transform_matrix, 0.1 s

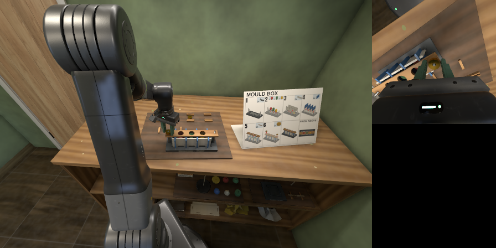R 392 -278 958, 0 0 -100, 87 50 0, 35. Base. Head -34 42. Camera -100 -49 1489, 61 -42 -67, -57 -82 0
matrix: -0.498 0.867 0.000 0.392 0.867 0.498 0.002 -0.278 0.002 0.001 -1.000 0.958; gripper: 0.035
base: 0.000 0.000 0.000
head: -0.601 0.731

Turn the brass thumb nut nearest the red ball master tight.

matrix: -0.860 0.511 -0.002 0.392 0.511 0.860 0.003 -0.278 0.003 0.001 -1.000 0.957
